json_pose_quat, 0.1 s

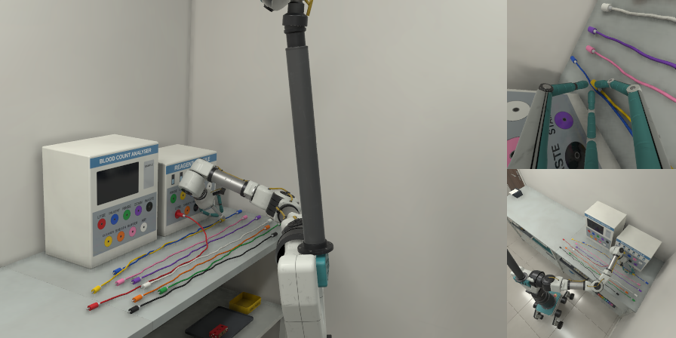R 463 -857 940, -23 -75 -62, 18 59 -79, 15, tips 0 -14 199, 12 7 200, -11 7 199. Base. Camera -2 1280 1660, 15 -96 -23, -98 -17 6
{"arm": {"position": [0.463, -0.857, 0.940], "rotation": [0.066, -0.134, -0.889, 0.433], "gripper": 0.015, "thumb": [0.000, -0.014, 0.199], "index": [0.012, 0.007, 0.200], "middle": [-0.011, 0.007, 0.199]}, "base": [0.000, 0.000, 0.000]}

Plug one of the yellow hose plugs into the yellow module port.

{"arm": {"position": [0.457, -0.875, 0.935], "rotation": [0.068, -0.139, -0.888, 0.433], "gripper": 0.007, "thumb": [0.000, -0.012, 0.199], "index": [0.010, 0.006, 0.200], "middle": [-0.009, 0.006, 0.199]}}
